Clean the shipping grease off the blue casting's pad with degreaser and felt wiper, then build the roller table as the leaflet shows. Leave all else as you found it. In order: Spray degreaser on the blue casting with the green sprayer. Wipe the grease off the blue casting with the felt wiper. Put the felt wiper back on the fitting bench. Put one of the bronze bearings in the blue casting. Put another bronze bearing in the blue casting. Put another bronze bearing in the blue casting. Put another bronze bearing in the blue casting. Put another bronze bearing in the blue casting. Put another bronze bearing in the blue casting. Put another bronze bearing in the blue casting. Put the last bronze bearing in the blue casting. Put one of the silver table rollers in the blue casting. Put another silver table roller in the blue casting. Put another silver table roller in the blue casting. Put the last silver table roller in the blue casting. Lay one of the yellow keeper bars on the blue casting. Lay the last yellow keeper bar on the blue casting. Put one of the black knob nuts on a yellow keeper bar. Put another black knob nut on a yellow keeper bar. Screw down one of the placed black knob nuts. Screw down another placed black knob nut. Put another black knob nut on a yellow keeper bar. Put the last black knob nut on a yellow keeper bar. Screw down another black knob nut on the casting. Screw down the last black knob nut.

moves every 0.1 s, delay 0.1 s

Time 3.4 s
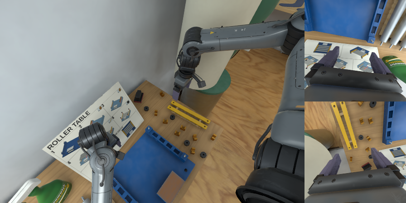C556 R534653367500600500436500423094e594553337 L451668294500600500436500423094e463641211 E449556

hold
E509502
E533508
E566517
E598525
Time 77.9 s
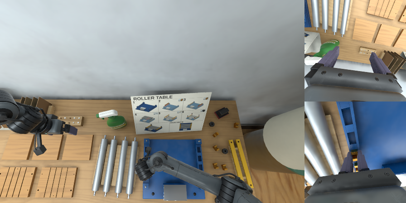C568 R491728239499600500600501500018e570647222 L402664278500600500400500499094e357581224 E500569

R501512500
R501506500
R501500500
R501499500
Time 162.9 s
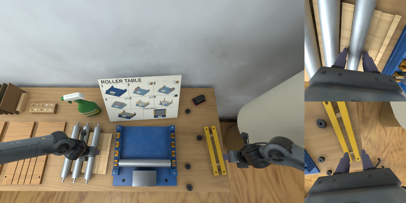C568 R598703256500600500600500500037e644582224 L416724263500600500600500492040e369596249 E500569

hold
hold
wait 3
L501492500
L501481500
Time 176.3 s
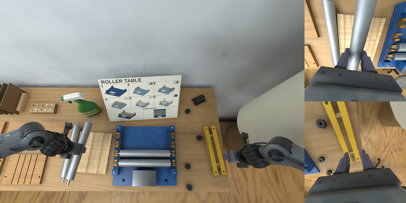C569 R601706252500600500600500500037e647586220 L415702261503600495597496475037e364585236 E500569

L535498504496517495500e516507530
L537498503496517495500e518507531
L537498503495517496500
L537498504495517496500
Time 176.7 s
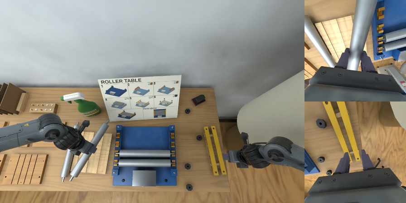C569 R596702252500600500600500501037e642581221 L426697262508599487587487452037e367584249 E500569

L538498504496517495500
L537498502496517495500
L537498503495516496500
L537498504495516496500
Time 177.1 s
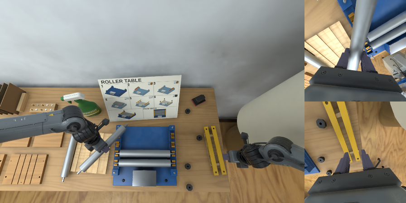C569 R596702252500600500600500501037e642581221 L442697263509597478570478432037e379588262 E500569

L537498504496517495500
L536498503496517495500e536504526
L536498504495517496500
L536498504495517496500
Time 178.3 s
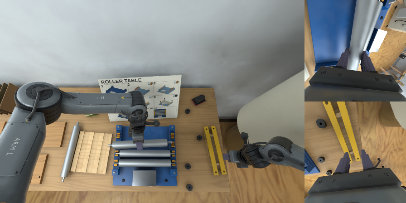C569 R596702252500600500600500501037e642581221 L485700267501589454501454411037e429597283 E500569

L509532501
L503521501
L499510502
L499502501
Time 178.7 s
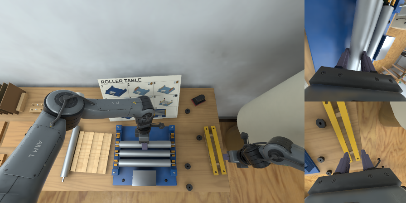C569 R596702252500600500600500501037e642581221 L489712267500589454501454411037e435602281 E500569

hold
hold
hold
L500499501
L500500501499501500500
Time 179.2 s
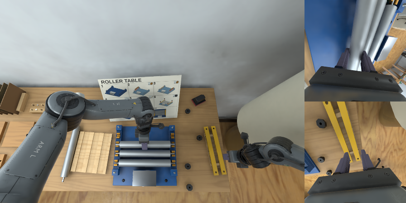C569 R596702252500600500600500501037e643581221 L489713267500589454501454411037e435603281 E500569

L500501501
L500503501500501500500
L500504501
L500504501
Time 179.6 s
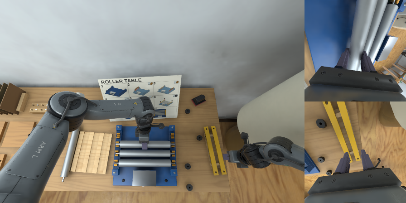C569 R596702252500600500600500501037e642581221 L488714268499588453499453412037e437604280 E500569

L500504501
L500504501
L500504500
L500504500
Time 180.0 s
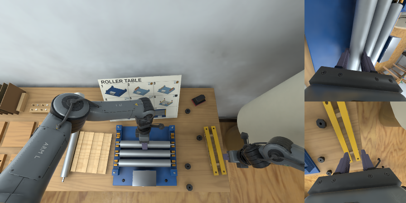C569 R596702252500600500600500501037e643581221 L489716268500589453500453411037e438605280 E500569

L500503500
L500501500
L499501500
hold
L499501500500500500500
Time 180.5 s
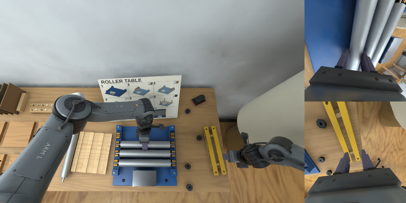C569 R601706252500600500600500500037e647586220 L493722268499588453499453412037e444610280 E500569

hold
L500499500
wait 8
L500500500500500500510
L500500500500500500506
hold
hold
hold
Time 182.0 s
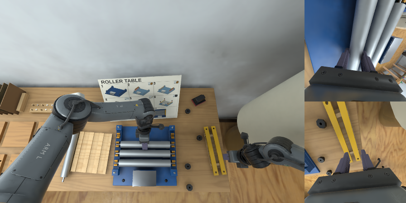C569 R601706252500600500600500500037e647586220 L493722268499588453499453412046e444610280 E500569

hold
L500497502
L500490505
L495480506
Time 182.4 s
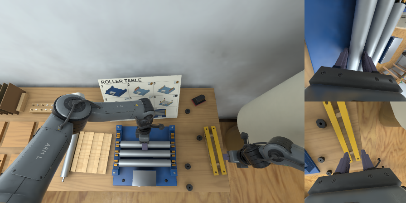C569 R596702252500600500600500501037e643581221 L489717268500588453500453412043e439605280 E500569

L487470504
L480472501500497501509
L477485499502491502500
L474497497503486503500
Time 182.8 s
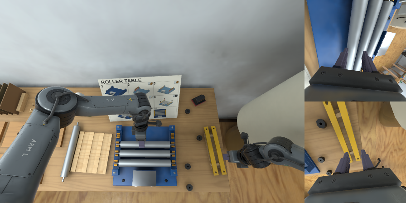C569 R601706252500600500600500500037e647586220 L487710270500589454502454411043e430602283 E500569

L470501497504484504500
L465502497504483504500
L461503496504483504500
L458503496504483504500
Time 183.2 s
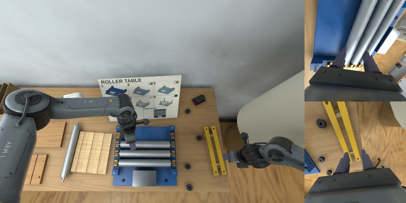C569 R601706252500600500600500500037e647585220 L473710269506592461527461412052e411601278 E500569

L458503496505483504500
L458503496505483505500
L458504496504483504500
L457503496504483504500
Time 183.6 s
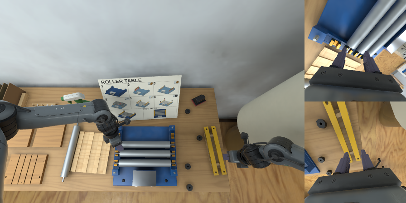C569 R601706252500600500600500500037e647585220 L455712267509595469552469420052e392599268 E500569

L457503496504483504500
L458503497505483504500
L457503497505483505500
L457503496504483505500e474489472
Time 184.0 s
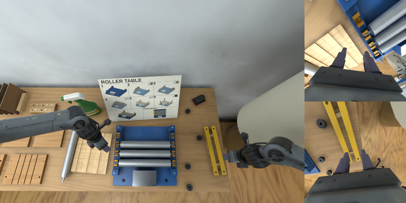C569 R601706252500600500600500500037e647585220 L435713266510597479573479435052e378595255 E500569

L457503496504483504500e477488473
L457503497505483504500
L457503496505483504500
L457503496505483504500
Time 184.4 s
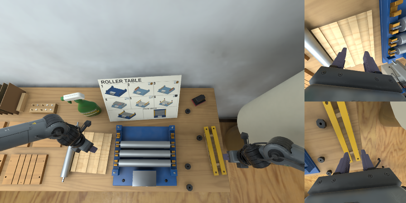C569 R601706252500600500600500500037e647585220 L419714265508599487587486452052e370591246 E500569

L456503497505483504500
L457503496504483505500
L458502496504484505500
L465502498504487503500
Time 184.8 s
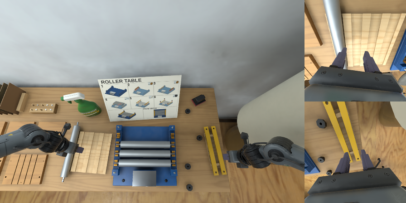C569 R601706252500600500600500500037e647585220 L399716263504600495597495476052e363588233 E500569

L475502498503490502500
L487501499502494502500
L495500500
hold
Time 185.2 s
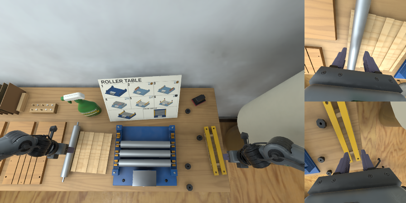C569 R596702252500600500600500501037e643581221 L383712260500600500600500493052e356581225 E500569

hold
hold
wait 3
L501505500
L501511500
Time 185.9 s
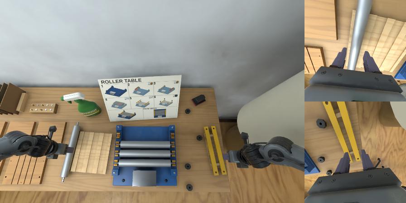C569 R601706252500600500600500500037e647585220 L388716262500600500600500492052e361585227 E500569

L501518500
L501522500
L501519500
L500513500e505506510
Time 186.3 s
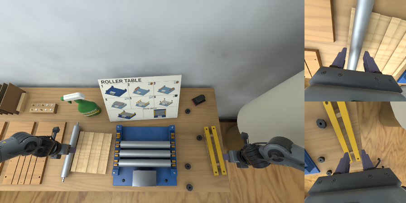C569 R601706252500600500600500500037e647585220 L388725262500600500600500492052e363591232 E500569

L499507500
L500502501
hold
L500500500500500500474
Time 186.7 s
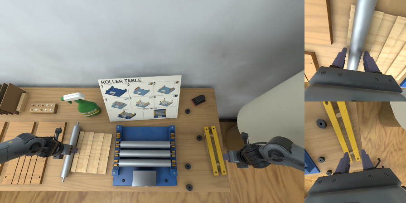C569 R601706252500600500600500500037e647586220 L388727262500600500600500492052e364592233 E500569

hold
L500501500
hold
hold
hold
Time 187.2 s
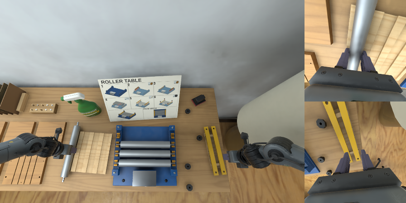C569 R601706252500600500600500500037e647586220 L388728262500600500600500492037e364592234 E500569

hold
hold
L500491500
L500480500
L500464501
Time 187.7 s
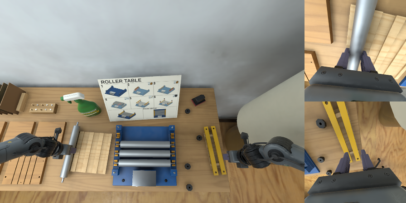C569 R601706252500600500600500500037e647585220 L388724262500600500600500492037e363590231 E500569

L502452501
L512452503500501500500
L523460505499503499500
L527475505497509497500
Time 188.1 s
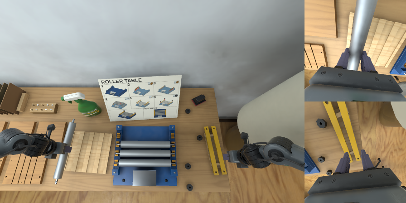C569 R596702252500600500600500501037e643581221 L389700261501600499600499491037e355577222 E500569

L526488505496514496500
L531495505495517496500
L538497507495517496500
L543498508496517495500e514508535
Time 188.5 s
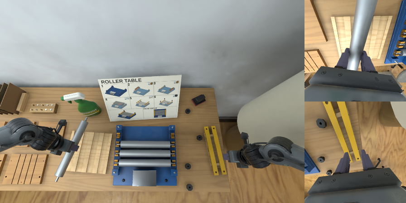C569 R596702252500600500600500501037e643581221 L400697263505600493595493470037e356578228 E500569

L544498508496517495500
L543498508495517496500
L543499508495517496500
L544498509496517495500
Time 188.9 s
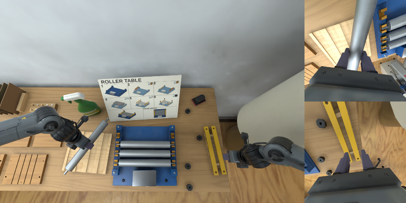C569 R596702252500600500600500501037e643581221 L420697267508598483583484447037e364583244 E500569

L544498508496517495500
L543498508496517496500
L543498508495518496500e536506536
L544498509495517495500e538505534
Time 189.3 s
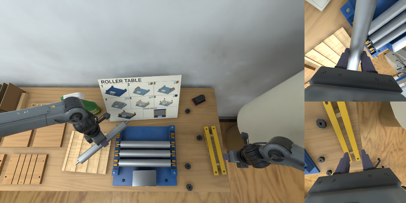C569 R596702252500600500600500501037e643581221 L441697270509596473562474426037e381588264 E500569

L543498509496517495500
L543498507496517495500
L543497508495517496500
L543498508495517496500
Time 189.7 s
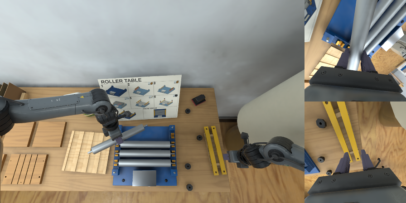C568 R598701254500600500600500500037e645581223 L463696277507593464538464415037e402591279 E500569

L542498508496517495500
L539498507496517495500
L534499507496517496500
L530502507496515496500
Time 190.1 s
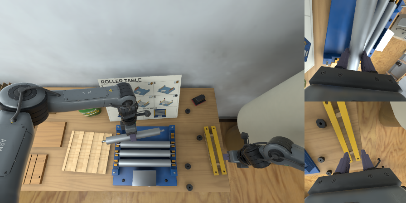C568 R598701254500600500600500500037e645581223 L480696280502590457512457411037e422592286 E500569

L526507506496513497500
L521522504498508498500
L517535504
L509533501
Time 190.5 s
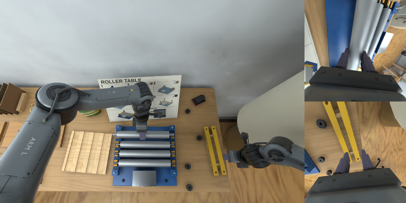C568 R598703256500600500600500500037e644582224 L489707283500588453499453412037e439600287 E500569

L503522501
L499510501
L499502501
hold
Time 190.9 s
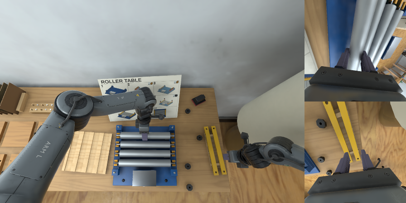C568 R598701254500600500600500500037e645581223 L491712282500589454499454411037e444602284 E500569

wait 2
L500499501
L499500502499500501500
L499501502
L500503501
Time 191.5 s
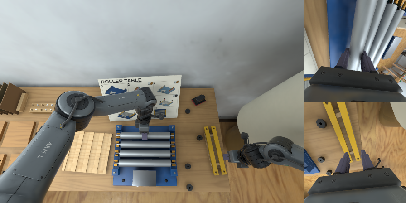C568 R598701254500600500600500500037e645581222 L491713282499588453500453412037e445603284 E500569

L500504500
L500504500
L500504501
L500504501
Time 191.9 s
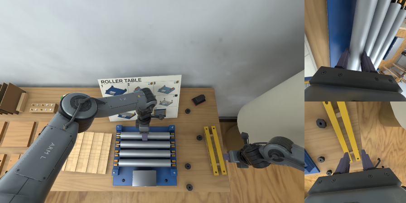C568 R598701254500600500600500500037e645581222 L491715282499588453500453412037e446604283 E500569

L500504501
L500504500
L500503500
L500501501
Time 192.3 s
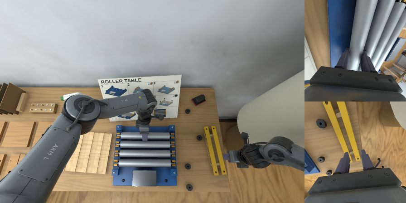C568 R598701254500600500600500500037e645581222 L491718282500588453499453412037e448605282 E500569

L500501501
hold
hold
L500498501500500500500
hold
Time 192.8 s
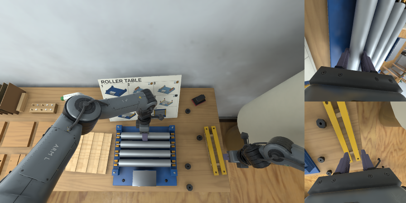C568 R598702254500600500600500500037e645581223 L491718282500588452499452412037e448605282 E500569

hold
hold
L500500500500500500510
L500500500500500500506
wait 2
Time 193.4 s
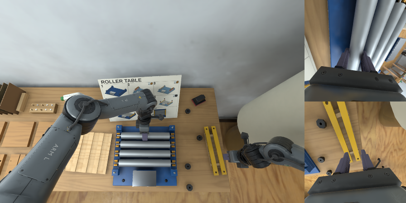C568 R598703256500600500600500500037e644582224 L490719284499588453499453412037e448607283 E500569

hold
hold
L500499501
L500494504
